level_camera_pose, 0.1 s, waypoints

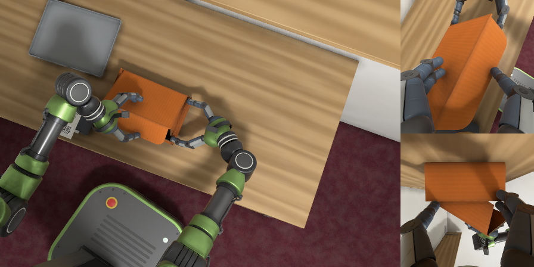R -44 1450 261, -83 44 35, -35 8 -93, 105, tips 0 -62 145, 12 60 147, -12 61 146. L -180 1392 264, 60 79 15, 0 19 -98, 85, tips 0 53 145, 12 -51 147, -12 -49 146. Base. Camera 2309, 0 99 15, 100 0 0
R489862315417544535465508407105t500500500i500500500m500500500 L455848316560579515500519402085t500500500i500500500m500500500 B500500500

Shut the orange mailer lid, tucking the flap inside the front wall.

R489866315418546535465508407090t500504501i500497501m500489502 L457854323555579527509526404084m500501500
